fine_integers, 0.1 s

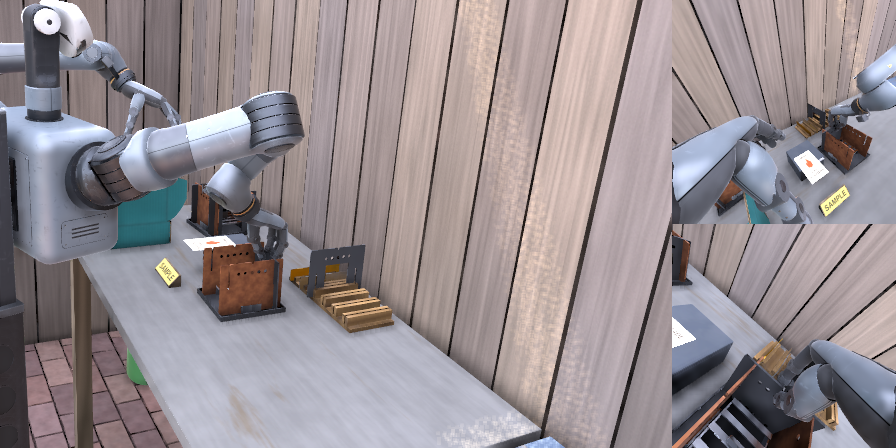R 470 -201 118, 11 1 -99, 97 -20 10, 0, tips 17 38 123, 24 55 125, 6 53 124, -13 50 121. L 418 164 332, -21 -41 -89, -86 51 -4, 96, tips 17 13 122, 29 -106 123, 6 -107 125, -18 -107 121. Camera -645 -1295 751, 74 59 -33, 65 -75 10
47027,-20107,11795,23839,19493,1348,0,1651,3776,12291,2419,5519,12545,560,5306,12424,-1283,5006,12142,41823,16409,33152,13276,-23700,3721,9600,1686,1263,12196,2906,-10598,12349,560,-10690,12459,-1799,-10703,12099

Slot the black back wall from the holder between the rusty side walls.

47031,-20021,11744,23833,19506,1346,196,1650,3638,12289,2419,5661,12542,560,5500,12422,-1282,5200,12142,41839,16456,33135,13272,-23697,3723,9600,1684,1261,12197,2906,-10594,12350,560,-10686,12460,-1799,-10704,12098
